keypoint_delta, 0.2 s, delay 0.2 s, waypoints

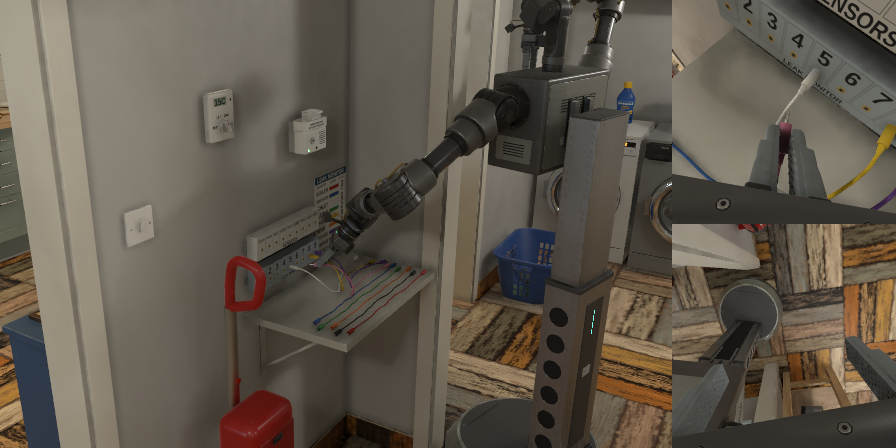R 660 300 2427, 0 100 0, 45 0 90, 110. L -45 840 2010, -64 77 3, 7 1 100, 10. Base. Camera 966, 0 34 94, 100 0 0

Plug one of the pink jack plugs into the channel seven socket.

R500500501498498500501500498 L495510536516500537504500559 B500500500
